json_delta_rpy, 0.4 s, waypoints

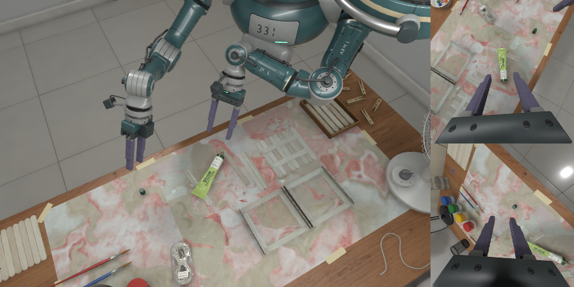R 481 -279 914, 45 -7 -89, -88 15 -45, 34. L 321 -86 916, 48 -8 -87, -18 -98 0, 50. Camera 829 73 1670, -52 -18 -84, -30 96 -2

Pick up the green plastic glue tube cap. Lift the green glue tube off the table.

{"right": {"position": {"x": 13.7, "y": -3.1, "z": -110.3}, "rotation": {"roll": 1.3, "pitch": 8.7, "yaw": 0.1}}, "left": {"position": {"x": 11.6, "y": -2.8, "z": -114.2}}}
